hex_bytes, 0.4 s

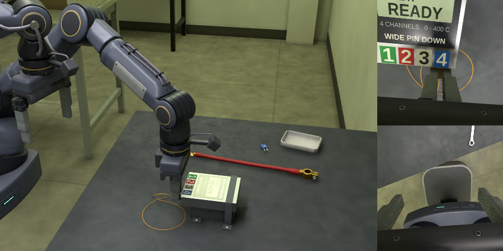R -294 478 875, 0 100 0, -46 0 -89, 110. L -30 686 913, 0 100 0, -19 0 -98, 7. Base. Camera 746, 0 48 88, 100 0 0

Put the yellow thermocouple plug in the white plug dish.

7FF7FE7FF8008008000007617FD808800800800FFF800800800
